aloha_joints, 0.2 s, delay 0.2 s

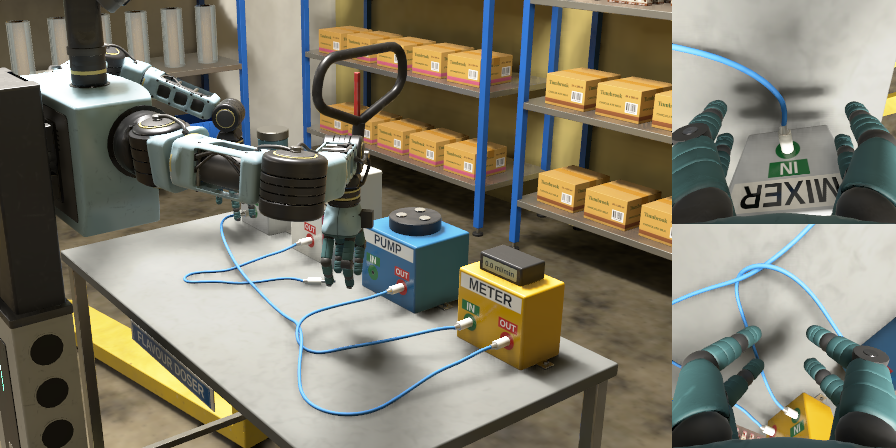R joints 96 81 -104 127 86 -83 7, 372 -307 925, 0 -1 -100, 78 63 -1, 40, tips 19 -28 131, 19 28 131, -19 28 131, -19 -29 131. L joints 101 56 -120 100 91 -67 -57, 482 279 870, 3 0 -100, 16 99 1, 109, tips 19 64 131, 19 -61 133, -19 -61 133, -19 62 133. Torso joints 697. Base. Camera -508 -1514 1568, 55 76 -34, 81 -58 -1
[1.756, 0.970, -2.098, 1.741, 1.593, -1.163, -0.993, 0.98, 0.019, 0.064, 0.131, 0.019, -0.061, 0.133, -0.019, -0.061, 0.133, -0.019, 0.062, 0.133, 1.669, 1.415, -1.808, 2.215, 1.494, -1.455, 0.129, 0.36, 0.019, -0.028, 0.131, 0.019, 0.028, 0.131, -0.019, 0.028, 0.131, -0.019, -0.029, 0.131, 0.697, 0.000, 0.000, 0.000]

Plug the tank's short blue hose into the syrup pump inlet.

[1.988, 1.286, -2.084, 2.059, 1.613, -1.403, -1.461, 1.00, 0.019, 0.066, 0.132, 0.019, -0.066, 0.131, -0.019, -0.066, 0.131, -0.019, 0.067, 0.131, 1.675, 0.953, -1.876, 2.089, 1.510, -1.346, 0.345, 0.36, 0.019, -0.029, 0.131, 0.019, 0.029, 0.131, -0.019, 0.029, 0.131, -0.019, -0.029, 0.131, 0.696, 0.000, 0.000, 0.000]
